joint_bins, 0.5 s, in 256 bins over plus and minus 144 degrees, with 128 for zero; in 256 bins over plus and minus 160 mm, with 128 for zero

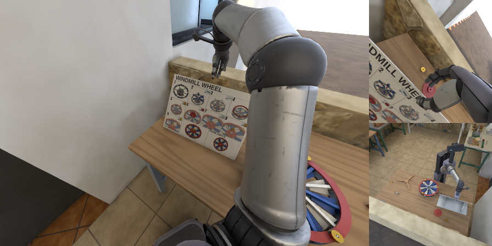R joints 151 15 -15 56 -19 -75 38, 531 -377 304, -15 22 -96, 52 -81 -26, 32, tips 13 17 104, 20 61 105, 5 62 105, -8 34 56. Torso joints 686. Base. Head -26 46. Camera 124 -37 540, 63 -30 -72, -43 -90 0

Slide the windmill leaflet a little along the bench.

129 128 127 137 127 137 130 68 128 133 127 128 124 127 128 124 127 128 128 128 128 128 128 128 128 128
